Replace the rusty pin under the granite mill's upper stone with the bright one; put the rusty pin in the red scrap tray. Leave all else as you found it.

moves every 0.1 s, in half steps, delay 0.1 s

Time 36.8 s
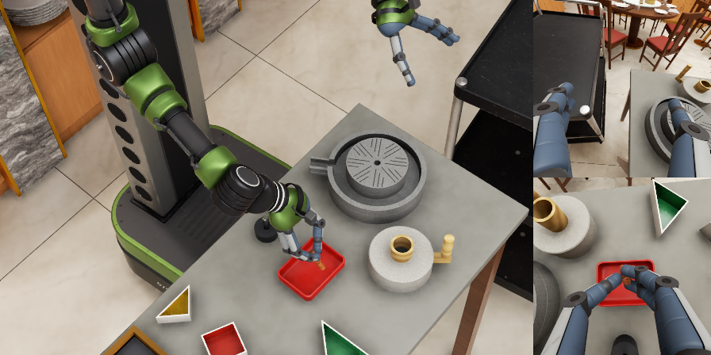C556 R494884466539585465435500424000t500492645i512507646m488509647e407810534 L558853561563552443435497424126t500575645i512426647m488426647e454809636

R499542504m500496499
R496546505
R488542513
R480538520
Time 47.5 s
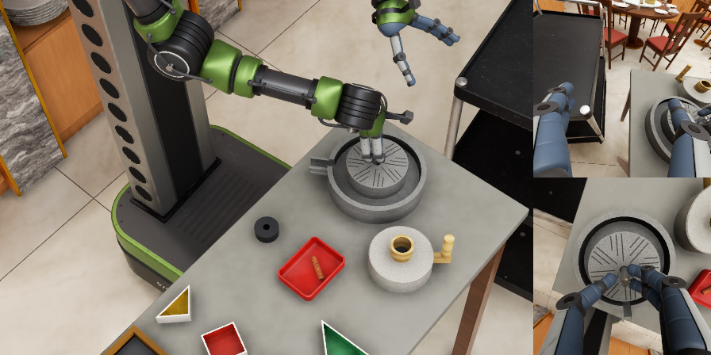C556 R528875519515599497481500402017t500483646i512517646m488517646e436803531 L558854561563552443435497424126t500575645i512426647m488426647e454809636

Rt500499500
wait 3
R499496502
R497494500
R498482499
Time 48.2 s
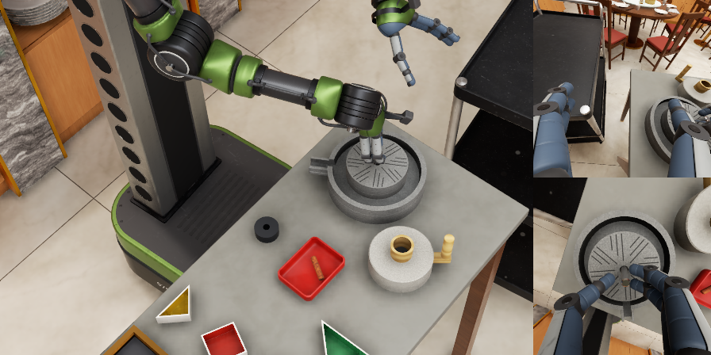C556 R528875519515599497481500402019t500481646i512518647m488518646e436803531 L558854561563552443435497424126t500575645i512426647m488426647e454809636

R497470498
R496462495500500503500
R496462492501500506500
R496470489503500510500
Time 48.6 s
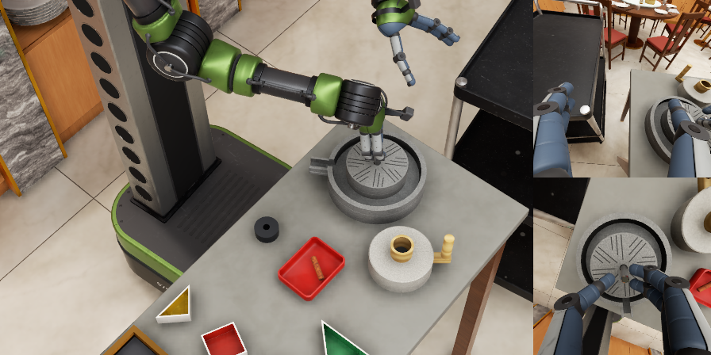C556 R528871519515599497481500402019t500481646i512518647m488518646e435803531 L558853561563552443435497424126t500575645i512426647m488426647e454809636

R497480488503500512500
hold
hold
hold
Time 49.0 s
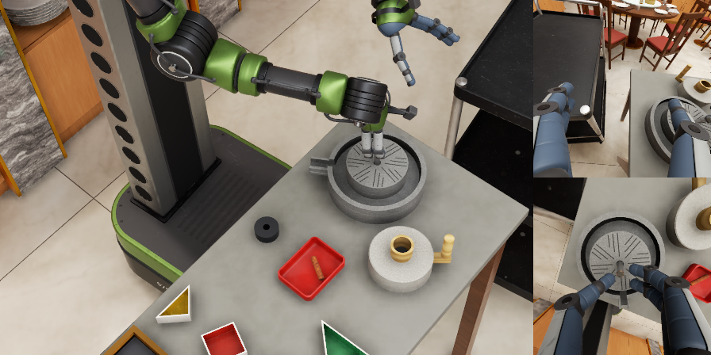C556 R528867517509600498481500402019t500481646i512518647m488518646e438802529 L558854561563552443435497424126t500575645i512426647m488426647e454809636

hold
hold
hold
hold
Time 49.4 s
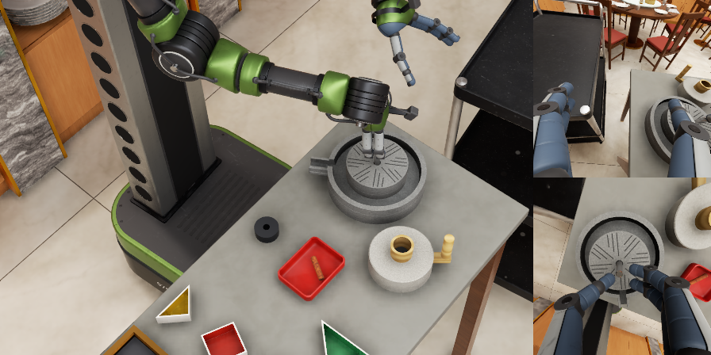C556 R528867517509600498481500402019t500481646i512518647m488518646e438801529 L558853561563552443435497424126t500575645i512426647m488426647e454809636

R497500498
R496500492
R494500488
R492500487
R492500487
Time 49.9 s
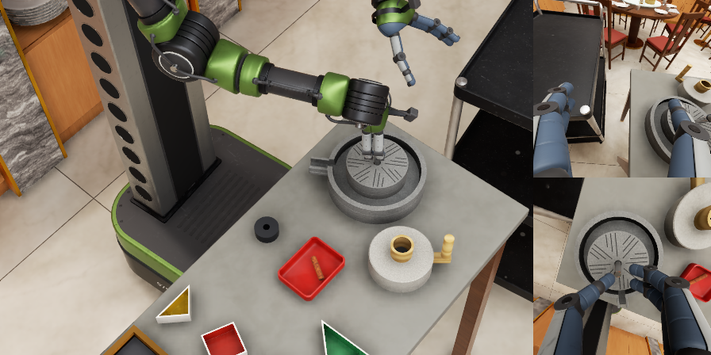C556 R527867516509600498481500402019t500481646i512518647m488518646e438801529 L558854561563552443435497424126t500575645i512426647m488426647e454809636

R492502487
R494502488
R496506492
R497510498
